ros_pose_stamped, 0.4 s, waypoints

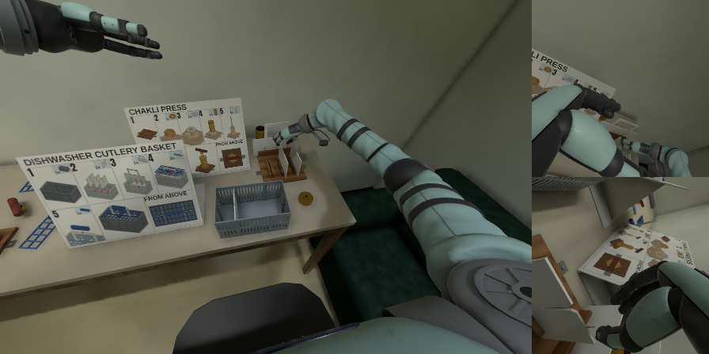R 636 -206 989, 47 7 -88, 0 100 8, 26, tips 13 20 105, 18 59 105, 3 58 105. L 459 88 1364, 7 -97 -22, -90 -16 40, 81, tips 13 10 103, 18 -89 104, 3 -89 105. Base. Head -12 46. Camera 104 -17 1436, 63 -14 -76, -21 -98 1
right_pose: {position: {x: 0.6363, y: -0.2059, z: 0.9890}, orientation: {x: 0.009, y: 0.969, z: 0.040, w: 0.242}}
right_gripper: {position: 0.0263}
right_thumb: {thumb_x: 0.0130, thumb_y: 0.0195, thumb_z: 0.1046}
right_index: {index_x: 0.0182, index_y: 0.0586, index_z: 0.1050}
right_middle: {middle_x: 0.0029, middle_y: 0.0583, middle_z: 0.1053}
left_pose: {position: {x: 0.4588, y: 0.0878, z: 1.3636}, orientation: {x: 0.671, y: -0.401, z: 0.357, w: 0.511}}
left_gripper: {position: 0.0806}
left_thumb: {thumb_x: 0.0127, thumb_y: 0.0103, thumb_z: 0.1033}
left_index: {index_x: 0.0178, index_y: -0.0890, index_z: 0.1043}
left_middle: {middle_x: 0.0034, middle_y: -0.0895, middle_z: 0.1053}
base: {forward: 0.0000, left: 0.0000, turn_left: 0.000}
head: {pan: -0.209, tilt: 0.804}

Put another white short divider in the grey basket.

right_pose: {position: {x: 0.6413, y: -0.2110, z: 0.9730}, orientation: {x: 0.011, y: 0.969, z: 0.035, w: 0.244}}
right_gripper: {position: 0.0269}
right_thumb: {thumb_x: 0.0131, thumb_y: 0.0187, thumb_z: 0.1043}
right_index: {index_x: 0.0182, index_y: 0.0600, index_z: 0.1052}
right_middle: {middle_x: 0.0029, middle_y: 0.0591, middle_z: 0.1052}
left_pose: {position: {x: 0.4588, y: 0.0882, z: 1.3631}, orientation: {x: 0.670, y: -0.401, z: 0.359, w: 0.511}}
base: {forward: -0.0001, left: -0.0005, turn_left: 0.000}
